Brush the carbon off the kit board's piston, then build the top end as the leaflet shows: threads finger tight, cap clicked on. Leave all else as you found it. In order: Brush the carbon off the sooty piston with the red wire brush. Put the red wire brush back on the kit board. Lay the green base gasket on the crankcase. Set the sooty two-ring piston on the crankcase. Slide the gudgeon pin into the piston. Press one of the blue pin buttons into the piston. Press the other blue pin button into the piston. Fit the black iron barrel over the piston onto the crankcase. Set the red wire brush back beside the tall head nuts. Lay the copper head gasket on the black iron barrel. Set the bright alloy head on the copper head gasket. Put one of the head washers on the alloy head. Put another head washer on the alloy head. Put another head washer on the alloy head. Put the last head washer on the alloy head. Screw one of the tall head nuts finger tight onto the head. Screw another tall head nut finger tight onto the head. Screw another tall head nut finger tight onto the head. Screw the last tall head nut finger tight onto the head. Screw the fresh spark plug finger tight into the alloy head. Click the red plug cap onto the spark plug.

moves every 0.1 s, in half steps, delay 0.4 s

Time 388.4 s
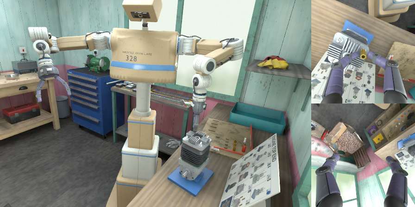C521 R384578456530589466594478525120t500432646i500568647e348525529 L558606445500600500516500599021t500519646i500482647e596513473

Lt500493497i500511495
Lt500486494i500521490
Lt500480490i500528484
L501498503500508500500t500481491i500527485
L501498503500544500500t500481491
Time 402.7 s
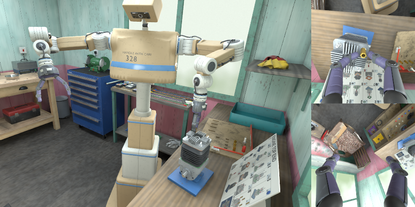C521 R384578456530589466594478525120t500432646i500568647e348525529 L558606445500600500543500590021t500519646i500481646e597514473

L503498503497498501500
L502496505497494501500t500495500i500504500
L501496504500496500500
L501498503t500495500
Lt500495500i500504500
Lt500499500i500504500
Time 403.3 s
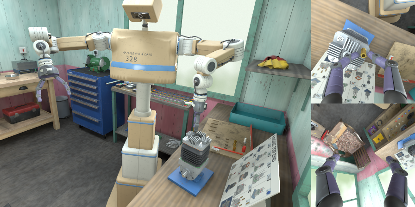C521 R384578456530589466594478525120t500432646i500568647e348525529 L558606445500600500515500599021t500519646i500481646e597514473

hold
Lt500495498i500505498
Lt500487494i500515493
Lt500480490i500524487
Lt500480490i500526486
L502496501500508500500
L502496501500544500500
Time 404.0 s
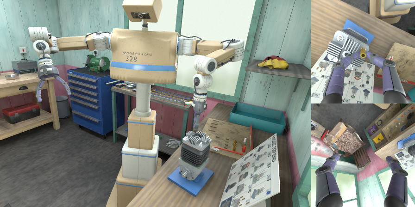C521 R384578456530589466594478525120t500432646i500568647e348525529 L558606445500600500514500599009t500513646i500487646e597514473

L501496503498582499500
L501496503498602499500e495482496
Re503504492 L501496503500602500500
L501496503500606500500
L501496503500604500500e492486497
L501496503500604500500
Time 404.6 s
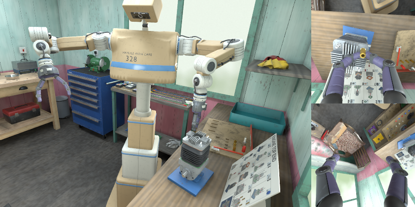C521 R384578456530589466594478525120t500432646i500568647e348525529 L558606445500600499552501585008t500512645i500488646e597514473

L501496504501606498500
L501496504501604498500
L502496505500604500500
L502496505500602500500e494484498
L502496505498604499500
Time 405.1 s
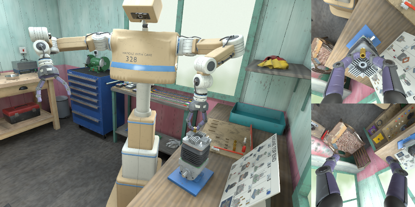C521 R384578456530589466594478525120t500432646i500568647e348526529 L558606445499600500599501513008t500512645i500488646e596510473

L502496505498604499500e495500496
L504496506500606500500
L505498504500606500500
L505496504499602497500e498502499
L505496504499602497500
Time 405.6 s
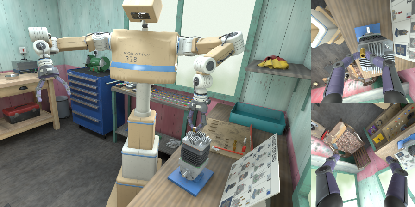C521 R384578456530589466594478525120t500432646i500568647e348526529 L558606445499600499559500419008t500512645i500488646e595506473

L505496504501604498500
L505496504500604500500e498500499
L505496504500604500500
L506496502500602500500
L506498502498602499500e499506497
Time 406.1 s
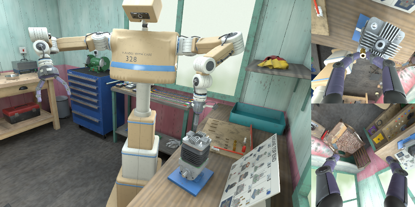C521 R384578456530589466594478525120t500432646i500568647e348526529 L558606445500600500465500406008t500512646i500488646e595507472

L506496502498604499500
L506496502500606500500
L506498502501604498500e499506497
L506498502498598499500
L506498502498562499500
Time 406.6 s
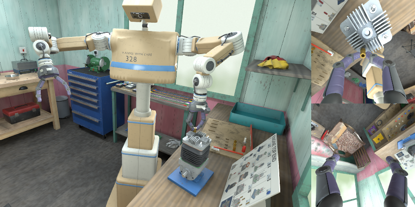C521 R384578456530589466594478525120t500432646i500568647e348526529 L558606445499600500403499477008t500512646i500488646e595506472

L504496499500522500500
hold
hold
L499496496t500485493i500518491
Lt500495498i500506498
